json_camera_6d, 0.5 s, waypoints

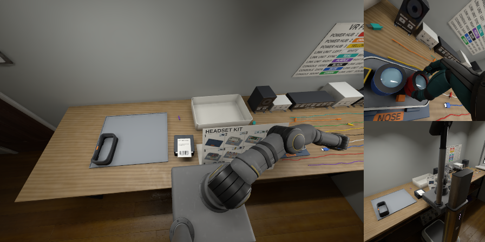R 694 113 751, 0 58 82, 41 -75 52, 48, tips 13 9 105, 18 70 105, 3 69 105. Base. Head -5 55. Camera 1543, 0 -57 -82
{"arm": {"position": [0.694, 0.113, 0.751], "rotation": [-0.913, -0.334, 0.236, 0.409, -0.747, 0.525], "gripper": 0.048, "thumb": [0.013, 0.009, 0.105], "index": [0.018, 0.070, 0.105], "middle": [0.003, 0.069, 0.105]}, "base": [0.000, 0.000, 0.000], "head": [-0.089, 0.960]}

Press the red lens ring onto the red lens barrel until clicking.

{"arm": {"position": [0.694, 0.117, 0.755], "rotation": [-0.913, -0.334, 0.236, 0.409, -0.747, 0.525], "gripper": 0.034, "thumb": [0.014, 0.029, 0.101], "index": [0.017, 0.057, 0.104], "middle": [0.004, 0.061, 0.105]}, "base": [0.000, 0.001, 0.000], "head": [-0.089, 0.960]}
